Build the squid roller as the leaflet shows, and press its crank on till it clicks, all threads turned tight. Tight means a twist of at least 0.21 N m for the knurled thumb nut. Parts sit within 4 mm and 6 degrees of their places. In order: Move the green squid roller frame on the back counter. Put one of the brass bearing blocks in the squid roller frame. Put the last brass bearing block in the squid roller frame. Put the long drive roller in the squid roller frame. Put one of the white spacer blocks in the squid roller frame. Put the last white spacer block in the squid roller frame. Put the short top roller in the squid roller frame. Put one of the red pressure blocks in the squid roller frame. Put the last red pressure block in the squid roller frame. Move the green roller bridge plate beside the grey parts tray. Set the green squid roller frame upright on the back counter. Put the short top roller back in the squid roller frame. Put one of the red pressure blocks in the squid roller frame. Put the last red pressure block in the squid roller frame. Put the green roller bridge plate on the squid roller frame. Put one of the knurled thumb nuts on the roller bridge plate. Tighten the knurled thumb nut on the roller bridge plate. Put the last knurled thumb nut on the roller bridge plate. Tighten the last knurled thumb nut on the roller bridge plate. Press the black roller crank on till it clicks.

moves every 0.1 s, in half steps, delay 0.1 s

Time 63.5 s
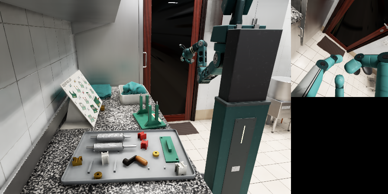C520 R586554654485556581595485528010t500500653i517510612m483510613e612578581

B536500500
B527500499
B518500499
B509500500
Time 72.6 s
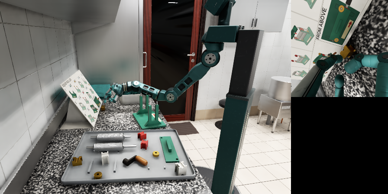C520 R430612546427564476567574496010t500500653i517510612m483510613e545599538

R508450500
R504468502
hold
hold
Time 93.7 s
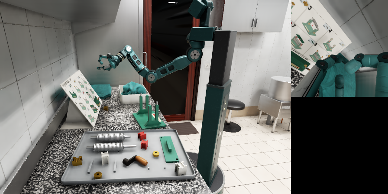C520 R416560570410543499485470594010t500500652i517510612m483510613e513576581

R489584473466526454500
R496586470468528454500
R502584466470530454500
R510582463470530454500
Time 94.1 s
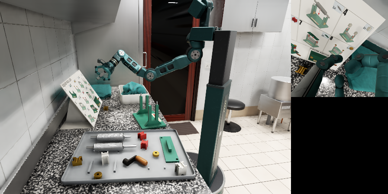C520 R413578565427568500497496600010t500500652i517510612m483510613e510572577

R516578461472530453500
R522572459474528453500
R524562463478526459500
R524552465482524465500
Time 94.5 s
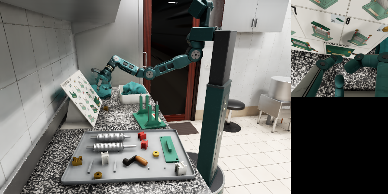C520 R417598556459591495525516596010t500500652i517510612m483510613e508568573

R521540471486520471500
R519532477489516477500
R515524481491512482500
R513518485493510486500
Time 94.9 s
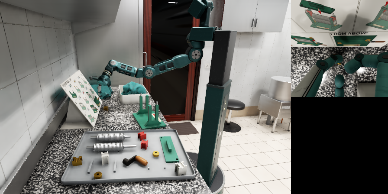C520 R423608549480597489543519588010t500500652i517510612m483510613e507566571

R508510492498506492500
hold
R500500500500500500500
hold
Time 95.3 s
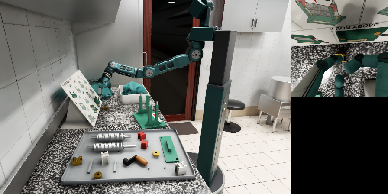C520 R425610547486598487549518585010t500500652i517510612m483510613e507565570

Rt500502498i492495503m509495503
Rt500489502
Rt500484503i491495503m501499506
Rt500484503i494497504m496502508
Rt500484502i497498505m494504509
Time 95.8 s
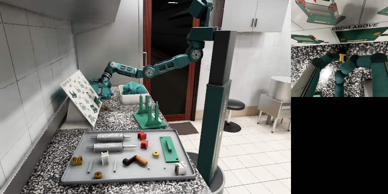C520 R424610547486598487549518585007t500489654i509505616m488507618e507565570

Rt500484501i499500506m496503508
Rt500484500i501501507m496502508
Rt500487499i502501507m496502507
Rt500493498i502501507m496502507
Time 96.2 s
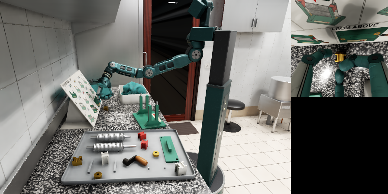C520 R424610547486598487549518585024t500470655i508505624m482510629e507565570

Rt500499498i502501507m496502507
Rt500503497i503502507m496502507
Rt500505497i503502507m496502506
Rt500505497i503502507m495503506
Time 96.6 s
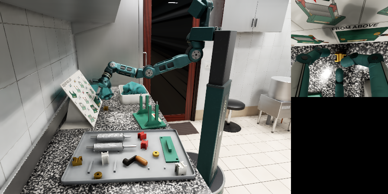C520 R424610547486598487549518585031t500467653i511506631m478513636e507565570

Rt500484499i491495501m509495503
Rt500495498i491495501m495503506
Rt500521494i491495501m493504506
Rt500526497i490495500m488507506
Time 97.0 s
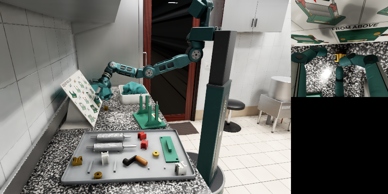C520 R424610547486598487549518585032t500460651i507504637m478512643e507565570

Rt500524497i494496502m490506505
Rt500516498i497498503m492505504
Rt500510499i501500505m493504504
Rt500506501i502501506
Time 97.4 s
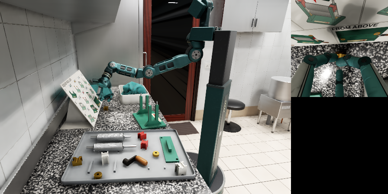C520 R424610547486598487549518585020t500488649i501500641m464521651e507565570

Rt500502503i503502506
Ri504502506
Ri505503506
Ri505503506
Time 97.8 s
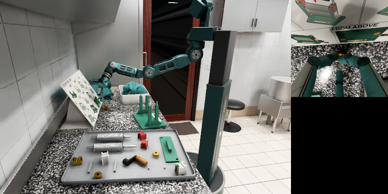C520 R424610547486598487549518585025t500489653i504502648m460523653e507565570

hold
R500502500i502501502
R500518498
R502534496498498500500
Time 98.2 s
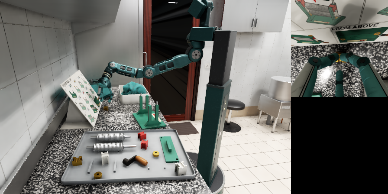C520 R424610547486598487549518585027t500490653i509505653m460523653e507565570

R504542496
R502540498
R502536496
R504528496
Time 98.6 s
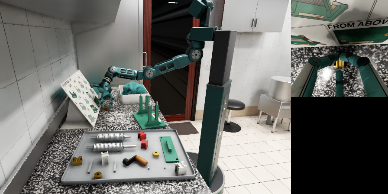C520 R425619546486598486548519586027t500490653i509505653m460523653e507567570

R504522498
R502516498
R502508500
R500502500
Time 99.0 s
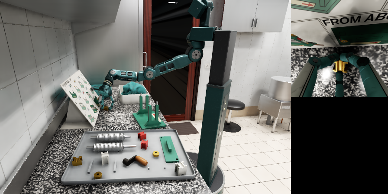C520 R425624545486598486548519586027t500490653i509505653m460523653e508568569

hold
hold
Rm509495500
Rm513493500
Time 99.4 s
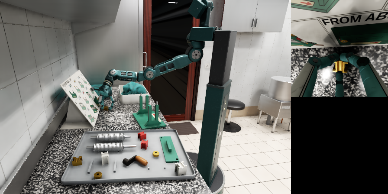C520 R425624545486598486548519586027t500490653i509505653m460523653e508568569

hold
Rm508495500
Rt500500499m512493498
Ri500500499m515491496
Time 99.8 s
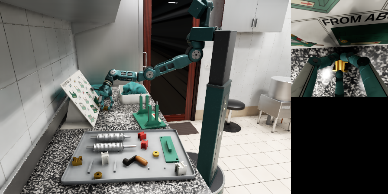C520 R425624545486598486548519586022t500490653i509505653m468518654e508568569

Rt500501498m519489494
Rm521488492
Rt500503499i498499499
Rt500504499i497498499m521488492
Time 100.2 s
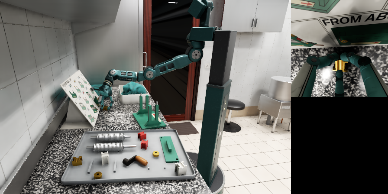C520 R425624545486598486548519586021t500489652i510506652m470517654e508568569

hold
hold
R500484502
R498468506
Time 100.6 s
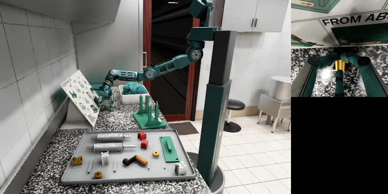C520 R425624545486598486548519586021t500489652i510506653m470517654e508568569

R497456514500502502500
R495454518500504502500
R499472514
hold
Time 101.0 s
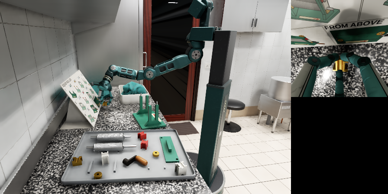C520 R425615548485598486549520585021t500489652i510506653m470517654e508568571

R500500500
hold
hold
R497484514500502502500
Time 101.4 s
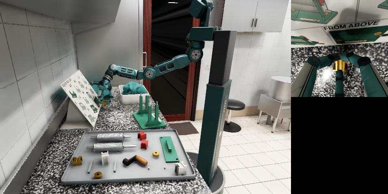C520 R425615549485598486549520585021t500489652i510506653m470517654e508568571

R494472530500506504500
R493464550500510506500
R493464564500514508500
R494462580501516510500
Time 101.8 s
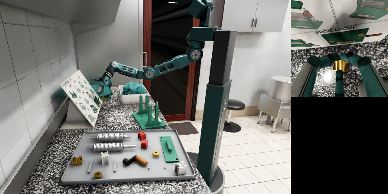C520 R423609557481597487553521582021t500489652i510506653m470517654e508569574

R497462590501518510500
R501460596501520512500
R505458600501520512500
R511460600503520512500
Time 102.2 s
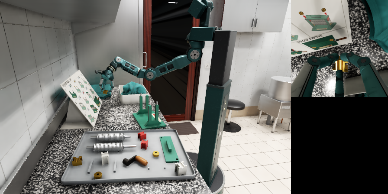C520 R422601576471595491562526574021t500489652i510506653m470517654e511572582

R515458599503520512500
R521460597503522512500
R527460597503522512500
R533462592505520512500
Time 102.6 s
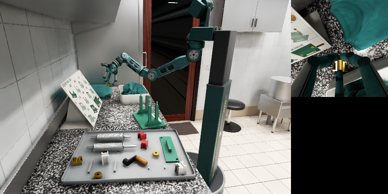C520 R426592598461592498570531564021t500489652i510506653m470517654e515576592

R537460592505520512500
R543460590505522512500
R549462588505522512500
R555462585505522512500
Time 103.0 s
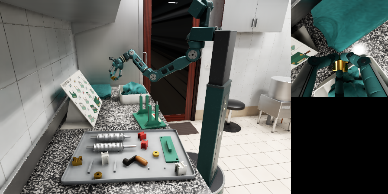C520 R434584618453588508576536553021t500489652i510506653m470517654e521580600

R556460581505522512500
R562462577505522512500
R568462575507522512500
R572464570507522512500
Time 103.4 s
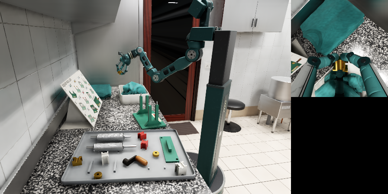C520 R447575636447583519581542542021t500489652i510506653m470517654e528584608

R574462566507522512500
R579464562507524512500
R583466558507524512500
R587466552507524512500
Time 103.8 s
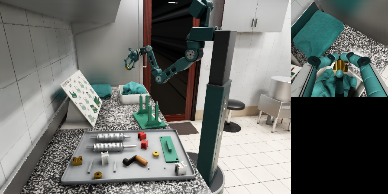C520 R464567651444576532583548530021t500489652i510506653m470517654e536587614

R591466547509524512500
R594468541509524512500
R596470535509524512500
R592472527509522510500
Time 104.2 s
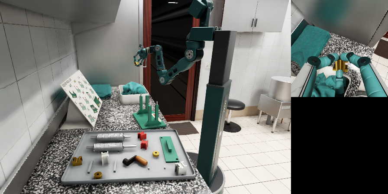C520 R484560661444569547582554518021t500489652i510506653m470517654e545591618

R585476522509522510500
R573480514508520508500
R563484509506516506500
R550486505504512506500
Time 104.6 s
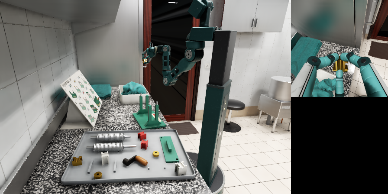C520 R502555665448562559580559509021t500489652i510506653m470517654e553594621

R540490504504510504500
R522494501502506502500
hold
hold
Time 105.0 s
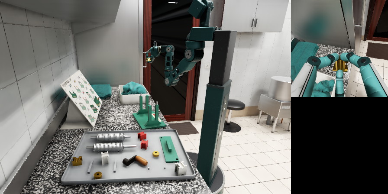C520 R509553666450559563579561506021t500489652i510506653m470517654e557595622

hold
hold
hold
B500500494
B500500484
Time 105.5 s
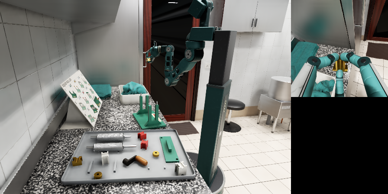C520 R509553666450559563579561506021t500489652i510506653m470517654e557595622

B500500471
B500500460
R504500502 B500500450
B500500441
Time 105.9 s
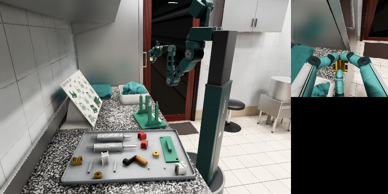C520 R517553673455559567579561500021t500489652i510506653m470517654e562595625

B500500434
R502498500 B500500428
B500500424
B500500422
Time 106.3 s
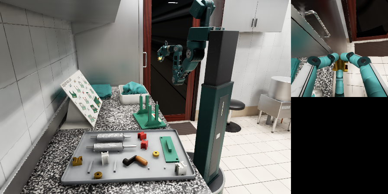C520 R541553687469559574578561485021t500489652i510506653m470517654e576595632

B500500422
B500500423
B500500427
B500500432
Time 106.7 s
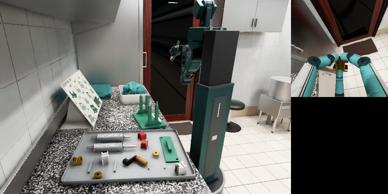C520 R573553698487559580572561467021t500489652i510506653m470517654e594595636

B500500439
B500500447
B500500457
B500500467
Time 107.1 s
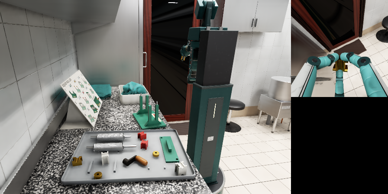C520 R600553701502559581564561454021t500489652i510506653m470517654e609595637

R496500500 B500500478
B500500490
B497500498
R498498498 B492500501
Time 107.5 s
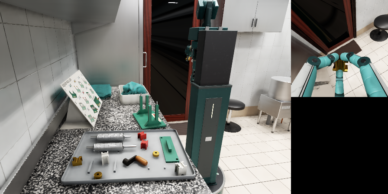C520 R610553701508559580561561449021t500489652i510506653m470517654e614595636

B485500501
B479500501
B472500501
B466500500
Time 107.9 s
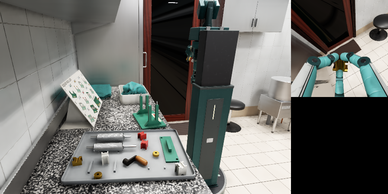C520 R611553696508559580561561449021t500489652i510506653m470517654e615595630

R500498498 B459500500
B454500500
B449500501
B445500501
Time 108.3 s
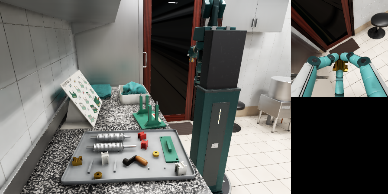C520 R613553681508559580561561449021t500489652i510506653m470517654e617595613

B440500500
B436500500
B433500500
B431500501
